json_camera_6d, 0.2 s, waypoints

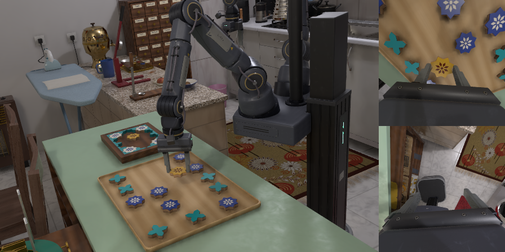R 220 -398 1978, 11 92 36, 63 -35 69, 110. L -38 144 1360, 10 93 36, -99 5 16, 56. Base. Camera 694, -11 -92 -36
{"right": {"position": [0.220, -0.398, 1.978], "rotation": [-0.765, -0.156, 0.625, 0.635, -0.347, 0.690], "gripper": 0.110}, "left": {"position": [-0.038, 0.144, 1.360], "rotation": [-0.136, 0.376, -0.917, -0.985, 0.046, 0.165], "gripper": 0.056}, "base": [0.000, 0.000, 0.000]}

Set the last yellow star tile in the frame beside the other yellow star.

{"right": {"position": [0.220, -0.398, 1.978], "rotation": [-0.765, -0.157, 0.625, 0.635, -0.346, 0.691], "gripper": 0.110}, "left": {"position": [-0.062, 0.125, 1.402], "rotation": [-0.107, 0.377, -0.920, -0.989, 0.059, 0.139], "gripper": 0.052}, "base": [0.000, 0.000, 0.000]}
